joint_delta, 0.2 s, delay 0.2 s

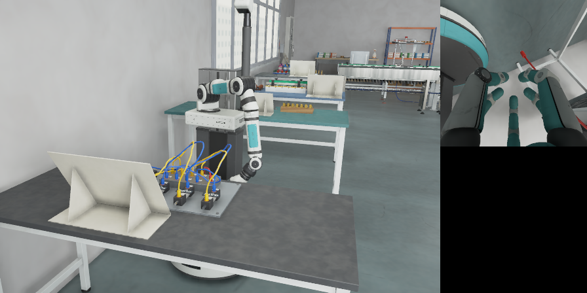R joints -59 70 98 -47 44 166, 369 268 664, 28 -54 -80, 37 -71 61, 40, tips 0 -28 146, 26 -9 146, 17 23 147, -16 23 147, -27 -9 147. Torso joints 704. Base. Camera 2033 1016 1499, -87 -41 -29, -43 90 1

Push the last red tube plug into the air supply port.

R500520486491503506501t500500500i500500500m500500500r500500500l500500500 B500500500
